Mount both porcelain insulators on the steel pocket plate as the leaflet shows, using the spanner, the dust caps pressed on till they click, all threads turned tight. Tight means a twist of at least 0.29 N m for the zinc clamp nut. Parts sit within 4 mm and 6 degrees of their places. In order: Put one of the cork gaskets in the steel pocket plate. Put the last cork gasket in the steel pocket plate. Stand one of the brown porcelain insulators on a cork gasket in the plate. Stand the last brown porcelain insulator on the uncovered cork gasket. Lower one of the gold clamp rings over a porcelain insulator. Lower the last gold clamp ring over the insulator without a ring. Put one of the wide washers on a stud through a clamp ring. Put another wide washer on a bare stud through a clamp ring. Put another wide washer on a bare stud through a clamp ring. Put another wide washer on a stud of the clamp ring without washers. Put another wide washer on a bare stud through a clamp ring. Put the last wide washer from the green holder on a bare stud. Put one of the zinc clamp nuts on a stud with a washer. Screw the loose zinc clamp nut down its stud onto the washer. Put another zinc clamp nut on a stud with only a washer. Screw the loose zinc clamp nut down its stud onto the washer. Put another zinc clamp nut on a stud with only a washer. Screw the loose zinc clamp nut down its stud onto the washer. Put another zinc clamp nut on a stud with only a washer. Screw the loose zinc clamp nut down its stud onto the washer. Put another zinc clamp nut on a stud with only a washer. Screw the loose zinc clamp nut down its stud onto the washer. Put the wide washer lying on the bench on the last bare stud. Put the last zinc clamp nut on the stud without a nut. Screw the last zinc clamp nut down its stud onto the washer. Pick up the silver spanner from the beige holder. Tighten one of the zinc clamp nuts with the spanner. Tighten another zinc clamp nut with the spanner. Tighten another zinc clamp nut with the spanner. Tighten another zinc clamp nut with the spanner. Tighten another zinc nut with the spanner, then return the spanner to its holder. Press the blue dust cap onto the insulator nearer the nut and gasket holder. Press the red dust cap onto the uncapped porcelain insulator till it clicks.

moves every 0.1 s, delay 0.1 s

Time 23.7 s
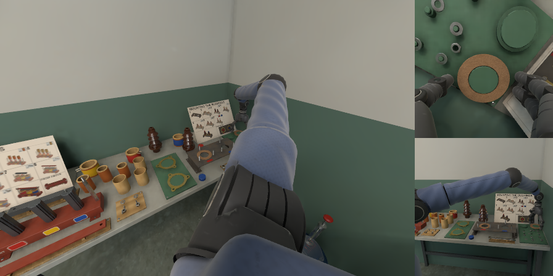C533 R572657517500600500413500549112t500432677i515567678m485567678e572536407 E432532

R500501497
hold
hold
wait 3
R499498496
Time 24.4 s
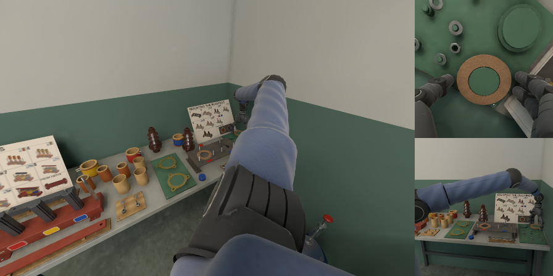C533 R572658517500600500413500548112t500432677i515567678m485567678e572537407 E432532

hold
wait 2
Rt500508500i500491500m500492500
Rt500511500i500487500m500488500
Rt500510500i500488500m500488500
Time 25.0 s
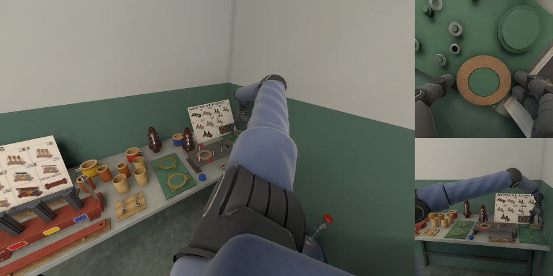C533 R571658516500600500413500548104t500436677i515562678m485563678e572536407 E432532

Rt500507500i500495500m500495500
Rt500496500i500499500m500499500
Rt500499500i500497500m500497500
Ri500496500
Rt500505500i500493500m500493500
